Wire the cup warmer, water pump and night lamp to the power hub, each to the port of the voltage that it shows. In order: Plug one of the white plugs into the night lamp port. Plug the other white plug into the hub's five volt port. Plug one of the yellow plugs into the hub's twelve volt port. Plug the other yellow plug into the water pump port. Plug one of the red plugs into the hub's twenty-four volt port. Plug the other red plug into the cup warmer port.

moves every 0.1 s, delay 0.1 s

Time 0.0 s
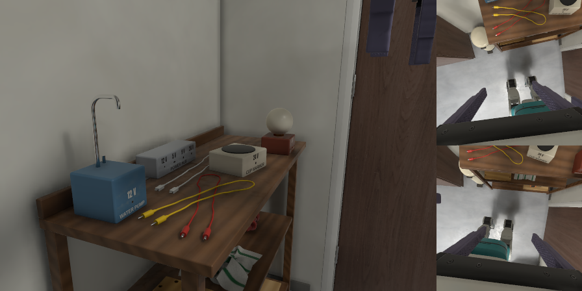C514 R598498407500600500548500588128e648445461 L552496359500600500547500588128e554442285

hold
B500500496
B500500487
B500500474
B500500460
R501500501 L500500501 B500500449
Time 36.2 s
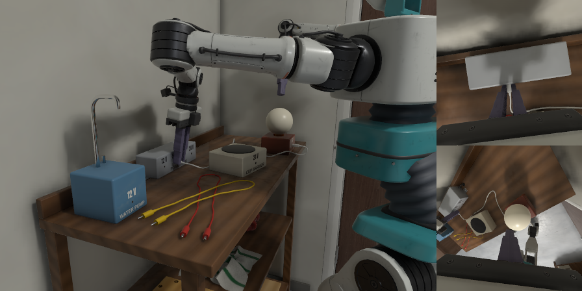C514 R558524543487591462592525529000e628475528 L467572482485599507543500590013e475490404

L488501506
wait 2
L494500503
L499500501502500503517
L500500500
hold
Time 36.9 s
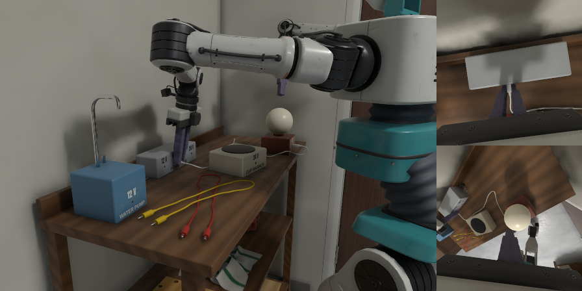C514 R558524543488591462592525529000e628475528 L467572482484598507542500591013e475490404

hold
hold
hold
L501498500
L503488499e501493498
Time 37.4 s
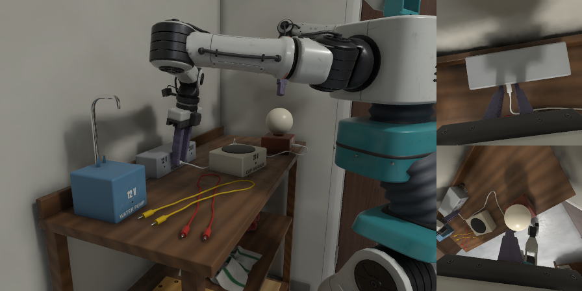C514 R558524543488591461592525529000e628475528 L467572482483598508543500591030e475490403

L506478496500499500500
L506475487500495500500
L505479477500490500500
L503488469500485500500
L501497464500482499500
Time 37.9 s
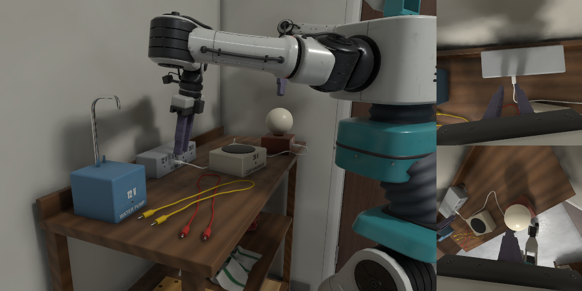C514 R558524543488591461592525529000e628475528 L469561473481598506529499596030e476490394

L499500463499481499500
L499501463499481500500
L500501463500482500500
L499501462500482500500
L499501462499481499500
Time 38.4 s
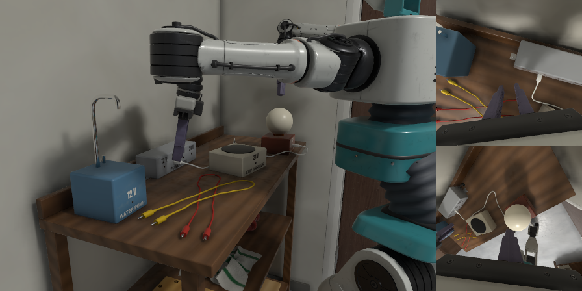C514 R558524543488591461592525529000e628475528 L469562455481598501498499600030e479495381

L500501463499481499500
L500501463499481500500
L500501462499481500500e516518475
L500500462500481499500
L500501463500481499500
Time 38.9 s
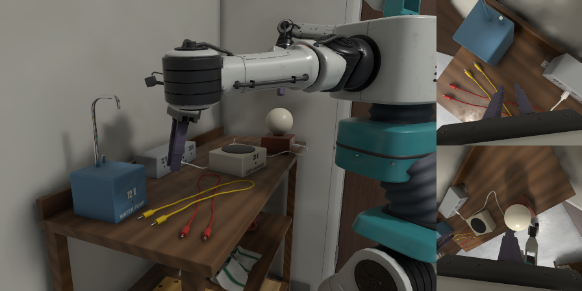C514 R558524543488591461592525529000e628475528 L468562434483598494463499593030e487504366

L500501462499482500500
L500501463499482500500e520507478
L500501463499481500500e521500477
L500501463499481499500e521494478
L500502463500481499500e523490478
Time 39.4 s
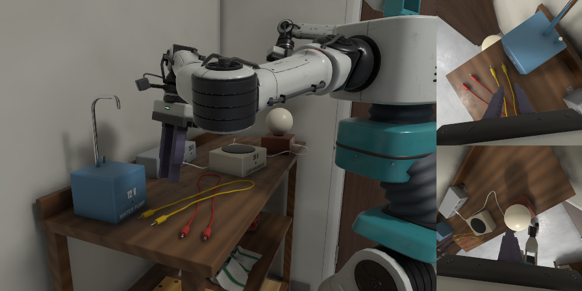C514 R558524543488591461592525529000e628475528 L468562414487598489433499574030e498510352

L500505465500482500500e523489480
L499513475499488500500e517489485
L499519486499494500500e509488492
L499514494e504491496
hold
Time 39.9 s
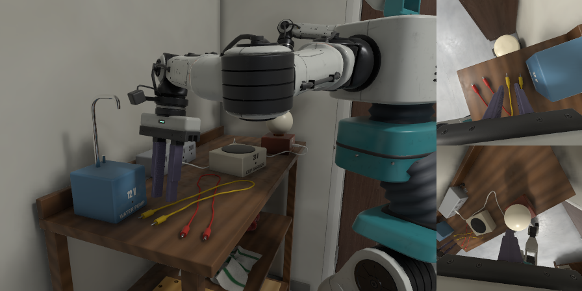C514 R558524543488591461592525529000e628474528 L468569400490598485418500557030e508504343

hold
hold
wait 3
L498508497500501500500
L497516493
L497518493500501500500
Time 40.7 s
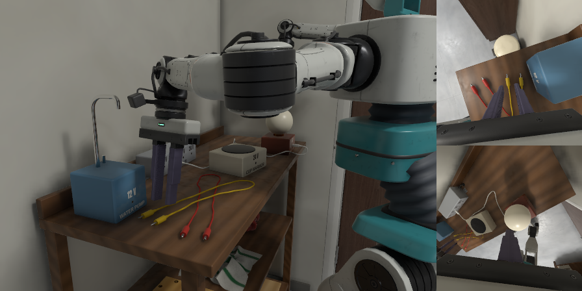C514 R558524543488591461592525529000e628474528 L467571399490598485418500558030e509503342

L498516495
L499514497500501500500
L500511499
L500507500
hold
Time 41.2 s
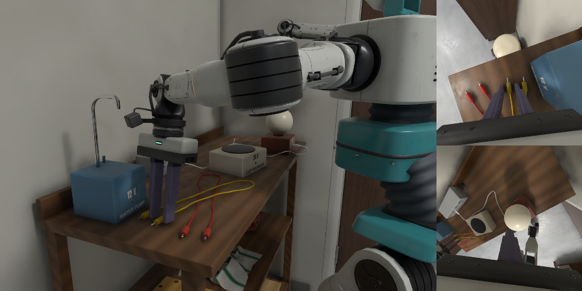C514 R558524543488591462592525529000e628474528 L466579397490598486419501559030e509503342

hold
L500500500501500500470
hold
hold
hold
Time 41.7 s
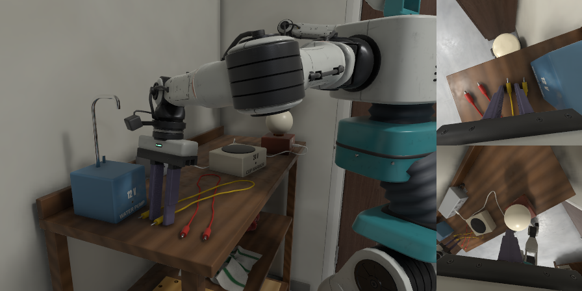C514 R558524543488591462592525529000e628474528 L466579397490599486419500559029e510503342

hold
hold
hold
hold
L500487501
L500474502500501500500e501501499
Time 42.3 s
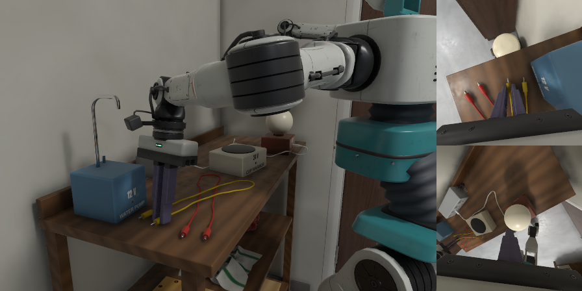C514 R558524543488591462592525529000e628474528 L466577397490599487419500559011e510503342

L503469509499506500500e497502501
L505469518499511500500e490500506
L505471526500514500500e484499511
L507474530500517500500
L507476532500518500500
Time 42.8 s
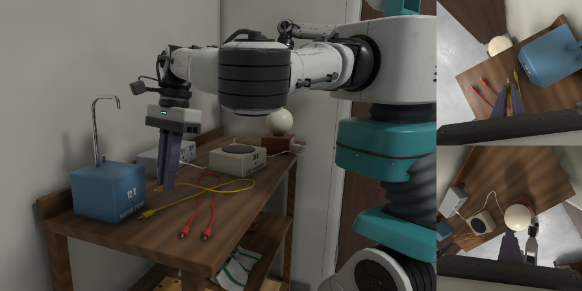C514 R558524543488591461592525529000e628474528 L468562406487598488431499572011e507503344

L507478532500518499500e478489517
L507482532500518499500
L507486531500519500500
L506489531500519500500
L506493530500518500500
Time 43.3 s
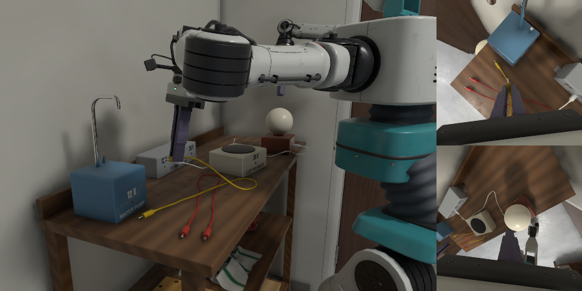C514 R558524543488591462592525529000e628475528 L473552423484598493460500592011e495500354

L505498530500518500500
L504501530501518500500
L504504529501518500500
L504506529500519500500
L504509529500519500500
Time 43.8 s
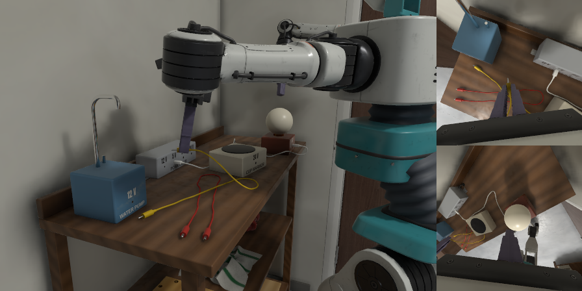C514 R558524543488591462592525529000e628475528 L475552439483598499493500600011e487498365

L503511528501518499500
L503515528501518499500
L502519527500518500500
L499526526500518501500
L495531524501516500500
